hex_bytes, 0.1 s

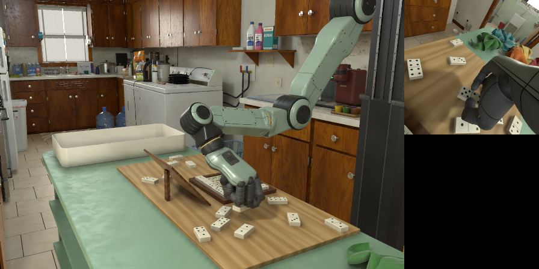R 107 399 903, 10 99 11, 70 1 -72, 10, tips 22 35 129, 24 75 131, 8 53 81, -13 49 72. Camera 446, 0 22 98, 100 0 0

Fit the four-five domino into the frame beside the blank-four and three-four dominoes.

8337A87CC7E37FE8CCFFF8008008008008008008008007ED8008087EE
